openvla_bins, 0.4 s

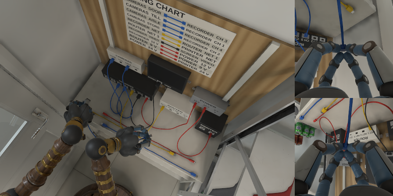R -7 189 1036, 66 -1 75, 16 -97 -16, 7, tips 0 -16 178, 19 6 178, 1 10 174, -10 -2 173. L -339 36 1142, -12 -40 91, -63 74 25, 8, tips 0 18 178, 20 -2 178, 2 -10 173, -9 2 173. Base. Camera 1264, 0 -37 -93

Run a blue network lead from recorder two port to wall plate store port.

89 82 129 126 107 77 0 128 128 128 127 128 127 128 128 128 128 128 128 147 117 137 126 149 180 0 128 128 128 128 128 128 128 128 128 128 128 128 128 128 128
